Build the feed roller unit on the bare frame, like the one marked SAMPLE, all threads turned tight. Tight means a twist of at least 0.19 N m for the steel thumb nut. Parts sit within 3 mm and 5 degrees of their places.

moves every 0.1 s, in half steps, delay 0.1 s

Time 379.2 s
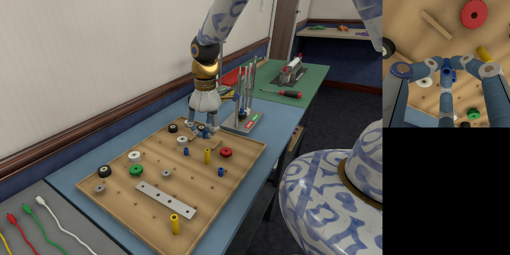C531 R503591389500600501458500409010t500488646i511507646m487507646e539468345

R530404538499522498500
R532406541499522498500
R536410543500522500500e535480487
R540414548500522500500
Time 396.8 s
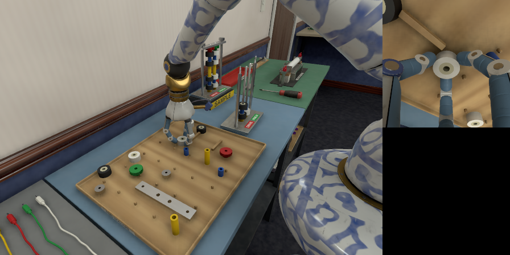C531 R484603400500600500458500409031t500476646i521512647m480511647e524486353

R501476502
R505452504500502500500
R517428510500508500500i488494495
R527410517500514500500e533454481
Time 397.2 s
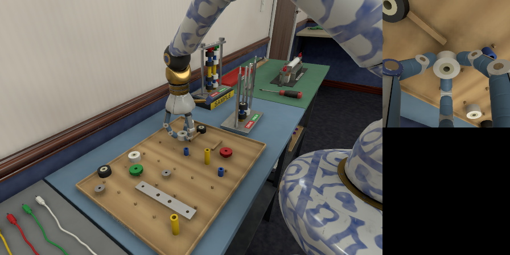C531 R485598400500600500457500410031t500477646i521512647m480511647e526483352

R538404524500518500500e539456482
R543406528499520498500e541460488
R549410533499520498500e541464492
R553414535499520498500
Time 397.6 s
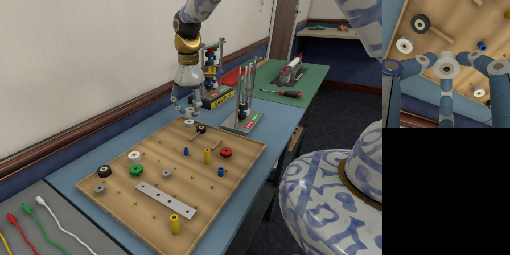C531 R494575406500600500444500417031t500477646i521512647m480511647e534473348

R558418539500520500500
R561424542500520500500
R566430546499520498500
R570436548499520498500
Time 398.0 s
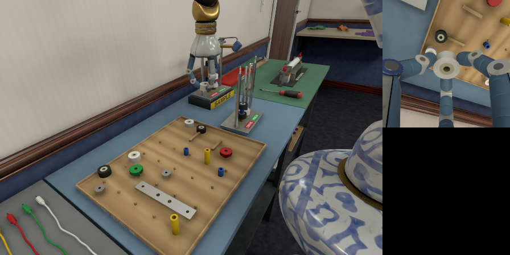C531 R507558414499600500432500426031t500477646i521512647m480511647e544466347

R574442550499520498500
R579448551500520500500
R582456554500520500500
R583466556500520500500
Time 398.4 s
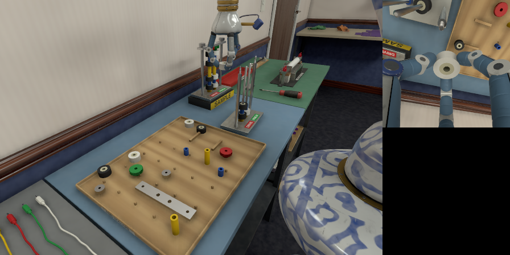C531 R521547423499600500423500436031t500477646i521512647m480511647e551463350

R584480557500520497500e510508527
R582490554500518497500e508512531
R568496545500510500500e510512530
R548502532500504500500
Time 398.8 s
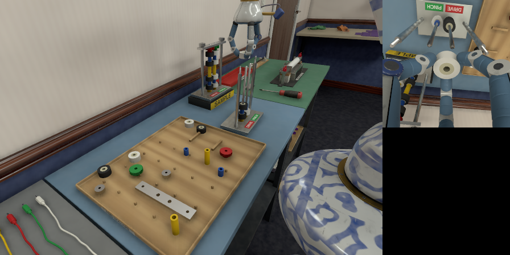C531 R540542435500600500415500448031t500477646i521512647m480511647e555465356

R525502517
hold
R500500500
hold
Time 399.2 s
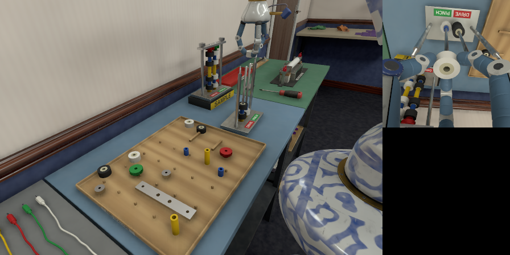C531 R547542439500600500414500449031t500477646i521512647m480511647e556466359

hold
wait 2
R497500500
hold
R500500500
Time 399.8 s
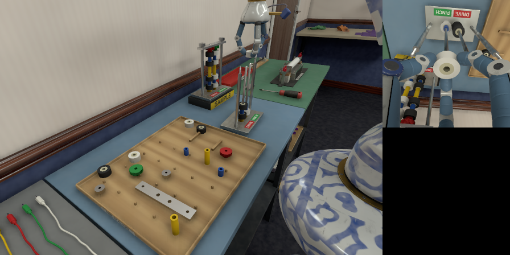C531 R546542439500600500414500449031t500477646i521512647m480511647e556466359

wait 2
R500518500
R500534500
R500532500
R500524500
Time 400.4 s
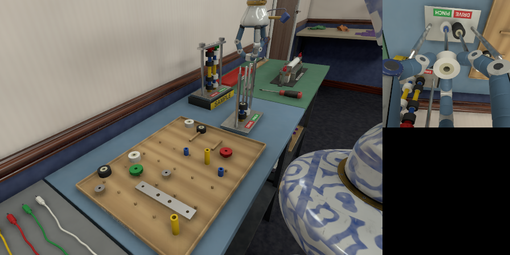C531 R546545439500600500414500449031t500477646i521512647m480511647e555467360

R500534497
R500548500
R500570500
R500582500
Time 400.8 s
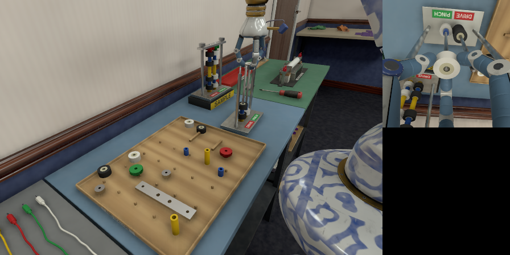C531 R546554439500600500414500449031t500477646i521512647m480511647e554468361

R500574500
R500554500
R500528497
hold
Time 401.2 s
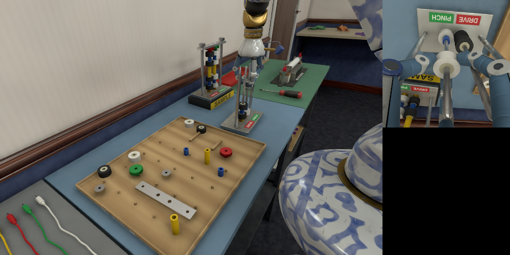C531 R546568439500600500414500449031t500477646i521512647m480511647e552472365

hold
hold
Rt500506498i491495496m509495496
R500496500t500502499i497498499m503498499
Rt500499500i501500500m499500500
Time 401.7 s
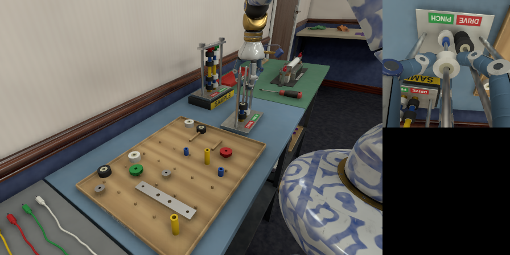C531 R546570439500600500414500449031t500476646i521512647m480511647e552472365

R500492500t500499500i501501500m499501500
R500474500t500499500i501501500m499501500
R500452500t500498500i502501500m498501500
R500428500t500496500i503502500m497502500e507482480
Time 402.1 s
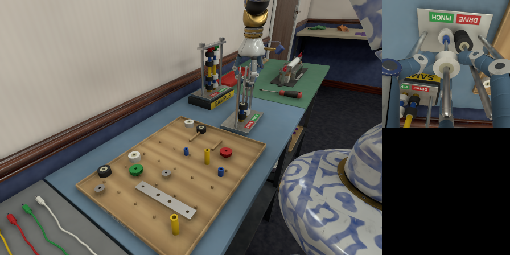C531 R546566439500600500414500449035t500474646i523513647m478512647e553471365

R499412498t500497500m496502500e509480476
R492408486e512476469
R483416470m499501500e510472460
R468440446
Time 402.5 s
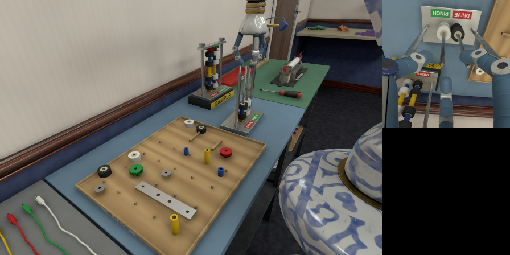C531 R546550438500600500414500449042t500471646i525515647m475514647e555466359

R453464426
R447484415
R446498413500502500500
R446510413
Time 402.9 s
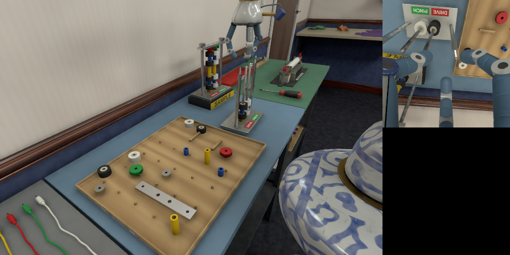C531 R536541423500600501414500449042t500471646i526515647m475515647e557459346

R447520415497502500500
R448532416
R449540421
R453548423500502500500
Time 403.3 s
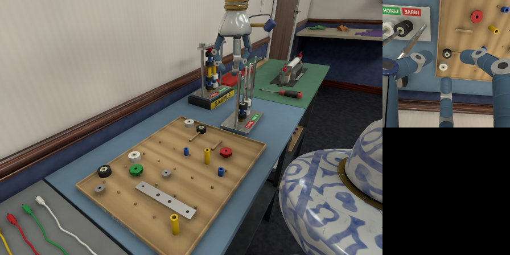C531 R523547403500600500413500451042t500471646i526515647m475515647e560456337

R456556426
R457564432
R460568435498502501500
R463572440
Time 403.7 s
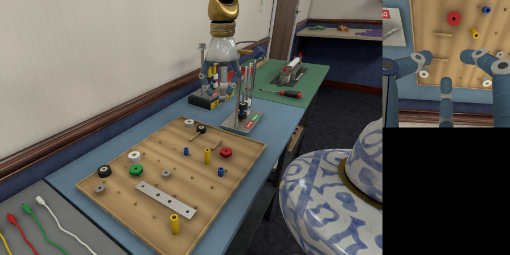C531 R513560387500600501412501452042t500471646i526515647m475515647e558455333

R467576445e454518492
R469582451
R474582457500502500500
R484566472
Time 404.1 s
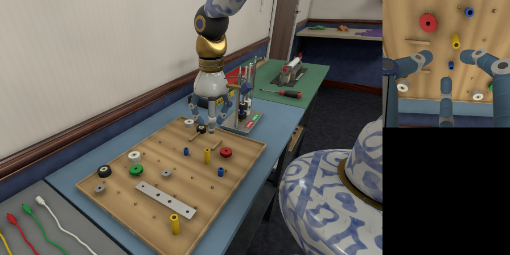C531 R505577376500600500412500453042t500471646i526515647m475515647e549459331

R492548486
R498526494
R499508498
hold
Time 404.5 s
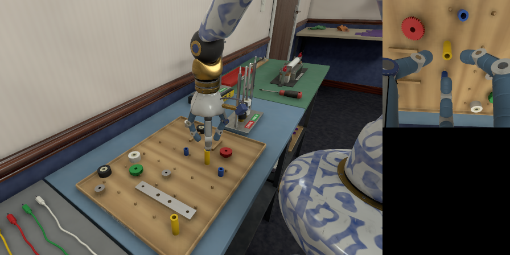C531 R503586373500600500412500453042t500471646i526515647m475515647e542463333

hold
R500524500t500502500i497498500m503498500
R499548498t500505500i495497500m505497500
R499556498i495497500m505497500
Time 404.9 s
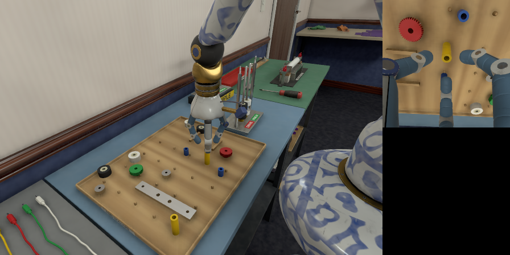C531 R503590373500600500412500453040t500472646i524514647m476514647e540464334

R500548500t500502500i499499499m501499499
R501530502t500503499i494497498m506497498
R500510500t500502500i498499500m501499500
Rt500502499i497498499m503498499
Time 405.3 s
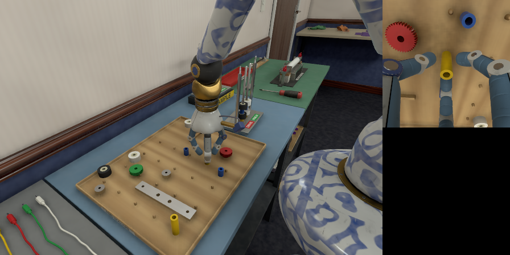C531 R503598373500600500412500453029t500477646i519511646m481511646e534469337

Rt500505498i494496497m507496497
Rt500501501i499499501m502499501
Rt500502501i499499501m502499501
Rt500502502i499500502m501500502
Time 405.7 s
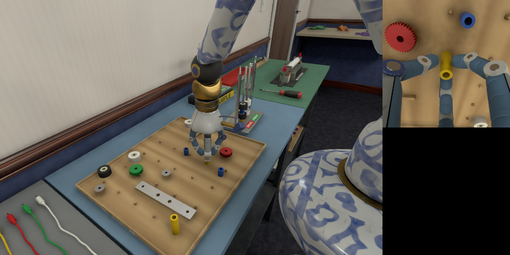C531 R503598373500600500412500453022t500480646i516509646m484509646e535469337

Rt500504500i497498500m504498500
Rt500505500i496498500m504498500
Rt500505500i496498500m504497500
Rt500505500i496498500m504498500
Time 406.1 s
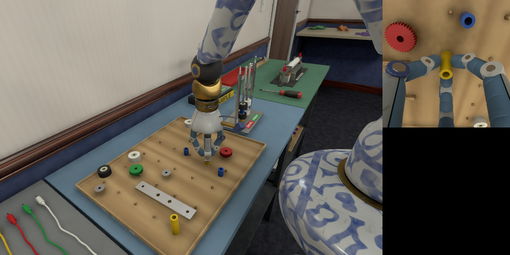C531 R503598373500600500412500453015t500484647i514508646m487507646e535469337

Rt500501499i499499499m501499499
Rt500504498i495497497m505497497
Rt500507496i491494494m509494494
R500496500t500509496i489494494m511494494
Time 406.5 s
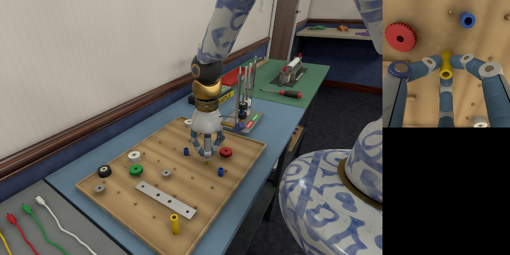C531 R503598373500600500412500453012t500485647i512507646m488507647e535469337

R502478503
R505454506t500508496i491494495
R513430521m509494495
R519416533500502500500
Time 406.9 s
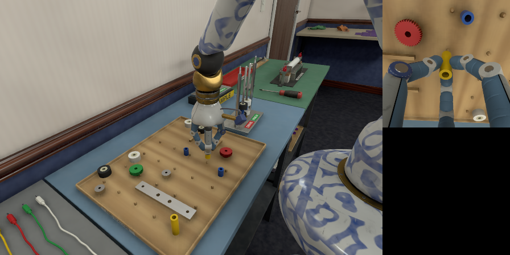C531 R504591374500600500412500453010t500486646i511507646m490507646e538466336

R526410543
R529410546499504498500
R530412548499504498500
R532414551500504500500
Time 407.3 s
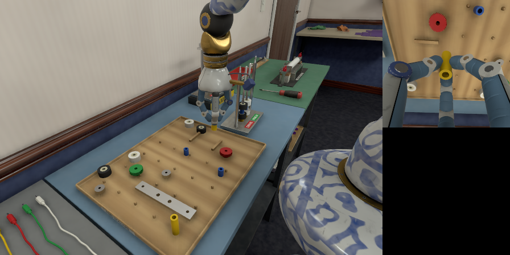C531 R509574382500600500411500455010t500486646i511507646m490506646e550459334

R535416554
R535418558499502498500
R536422563499504498500
R540426565
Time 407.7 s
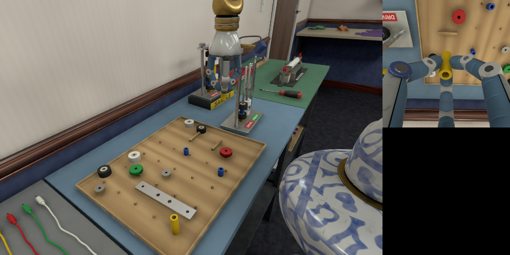C531 R516555393499600500410499457010t500486646i511507646m490506646e559456334

R543434568502504499500e501502512
R543440572
R545450578500502500500
R550460582500504500500
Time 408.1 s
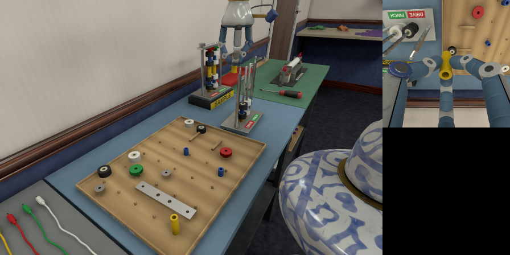C531 R527539410500600500409500459010t500486646i511507646m490506646e561456337

R552480584
R550496582502504499500
R541510566
R528518544500500500500
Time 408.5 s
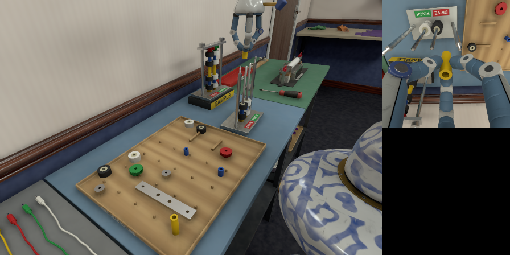C531 R537535425500600500408500461010t500486646i511507646m490506646e558460347

R515512521
R505504506
hold
hold
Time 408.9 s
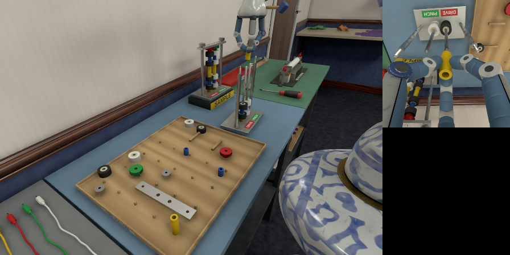C531 R542537431500600500408500461010t500486646i511507646m490506646e557462352

R497516500
R496530501
R496530501
R500524500
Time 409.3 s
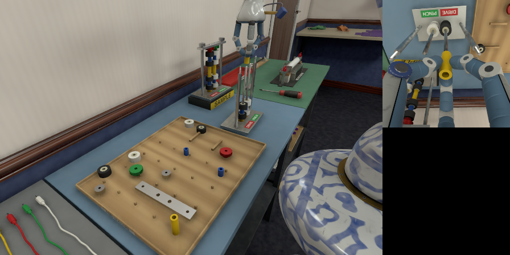C531 R541541431500600500408500461010t500486646i511507646m490506646e556463353

R502526499
R500534500
R498554501
R499572498e479514513
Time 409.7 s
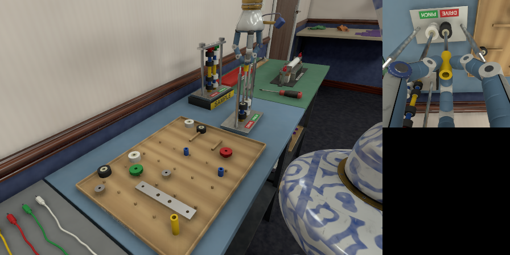C531 R541549431500600500408500461010t500486646i511507646m490506646e555464354

R499582498
R499580498
R500566500
R500546500
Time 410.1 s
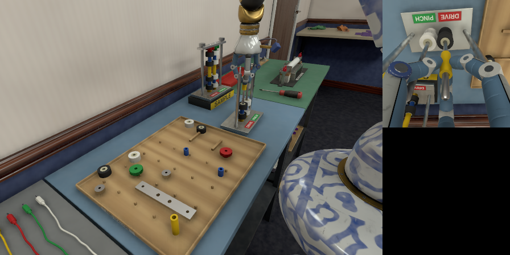C531 R541566431500600500408500461010t500486646i512507646m490506646e551467358

R499524498
hold
hold
hold
R500498500t500504498i496497498m504497498
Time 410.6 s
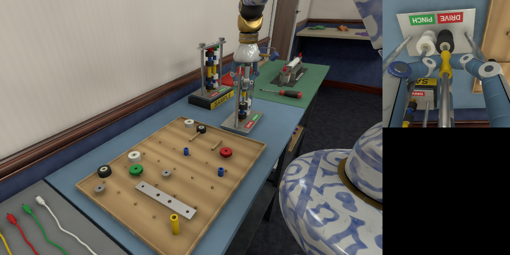C531 R541570431500600500408500461010t500486646i511506646m490506646e550469360

Rt500501500i499500500m501500500
R500496500t500499500i501501500m499501500
R500492500t500499500i501501500m499501500
R500474500t500498499i502501499m498501499
R500452500t500497500i502501500m498501500
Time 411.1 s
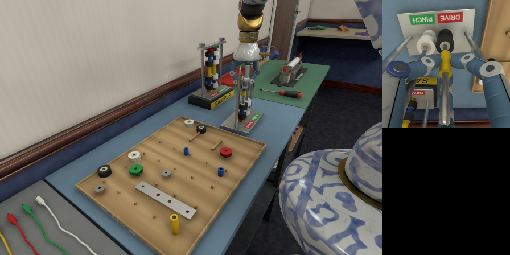C531 R541569431500600500408500461014t500484647i513507646m488507646e550469359

R500424500t500495500i505503500m495503500
R499406498m495503500
R494404485t500498500
R485414466i502501501m497501501
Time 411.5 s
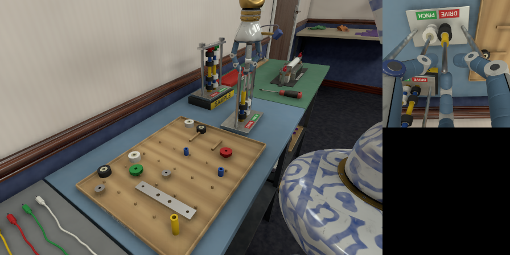C531 R540554431500600500408500461023t500479647i517510646m484509646e554465355

R471442440
R458472416e517472435
R453494406499498498500
R453506406
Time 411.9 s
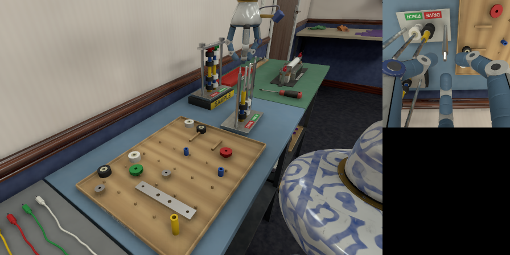C531 R534542419500600500408500462027t500479647i519511647m481510647e558458343

R455514404498498501500
R456520406498498501500
R455524409
R455526409499498498500
